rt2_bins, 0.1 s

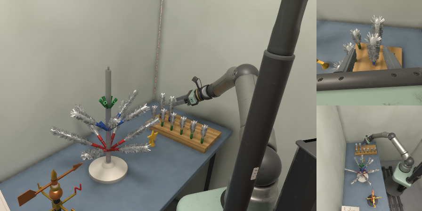R 785 -73 142, 55 67 -50, 77 -63 0, 58. Base. Camera -441 520 787, 83 -33 -45, -33 -94 8

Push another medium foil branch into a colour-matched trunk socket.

0 134 132 120 128 128 128 120 128 128 128
